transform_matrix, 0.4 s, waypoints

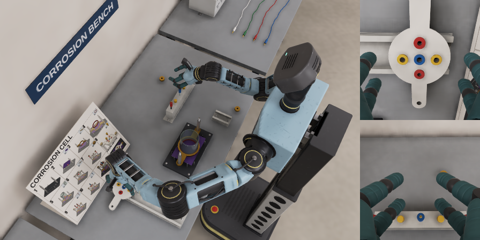R 554 -73 1047, 76 7 -64, 9 -100 0, 38, tips 19 -27 131, 19 27 131, -19 27 131, -19 -27 131. L 489 441 926, -1 6 -100, 100 9 0, 102, tips 19 59 131, 19 -59 131, -19 -59 131, -19 59 131. Base. Camera 49 750 2329, 25 -43 -87, -84 -54 3
right matrix: 0.639 0.094 0.764 0.554 0.064 -0.996 0.069 -0.073 0.767 0.005 -0.642 1.047; gripper: 0.038; thumb: 0.019 -0.027 0.131; index: 0.019 0.027 0.131; middle: -0.019 0.027 0.131; ring: -0.019 -0.027 0.131
left matrix: -0.093 0.996 -0.009 0.489 0.994 0.094 0.056 0.441 0.056 -0.003 -0.998 0.926; gripper: 0.102; thumb: 0.019 0.059 0.131; index: 0.019 -0.059 0.131; middle: -0.019 -0.059 0.131; ring: -0.019 0.059 0.131
base: 0.000 0.000 0.000

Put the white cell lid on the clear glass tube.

right matrix: 0.639 0.094 0.763 0.554 0.064 -0.996 0.069 -0.073 0.767 0.004 -0.642 1.047; gripper: 0.037
left matrix: -0.094 0.996 -0.004 0.488 0.994 0.094 0.051 0.442 0.051 0.001 -0.999 0.891
